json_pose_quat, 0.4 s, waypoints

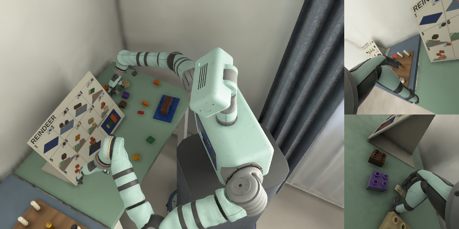R 347 -623 -1, -5 6 -100, 93 35 -3, 21, tips 13 16 91, 14 62 92, 5 37 63. L 518 -56 229, 0 0 -100, -100 0 0, 81, tips 13 10 103, 18 -89 104, 3 -89 105. Base. Camera 394 503 1303, -18 -56 -81, -95 30 0
{"right": {"position": [0.347, -0.623, -0.001], "rotation": [0.037, -0.568, -0.822, -0.008], "gripper": 0.021, "thumb": [0.013, 0.016, 0.091], "index": [0.014, 0.062, 0.092], "middle": [0.005, 0.037, 0.063]}, "left": {"position": [0.518, -0.056, 0.229], "rotation": [0.000, -0.707, 0.707, 0.001], "gripper": 0.081, "thumb": [0.013, 0.010, 0.103], "index": [0.018, -0.089, 0.104], "middle": [0.003, -0.089, 0.105]}, "base": [0.000, 0.000, 0.000]}

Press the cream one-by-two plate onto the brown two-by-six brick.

{"right": {"position": [0.347, -0.623, -0.003], "rotation": [0.036, -0.569, -0.822, -0.007], "gripper": 0.018, "thumb": [0.014, 0.017, 0.091], "index": [0.014, 0.058, 0.091], "middle": [0.005, 0.037, 0.062]}, "left": {"position": [0.517, -0.055, 0.229]}}
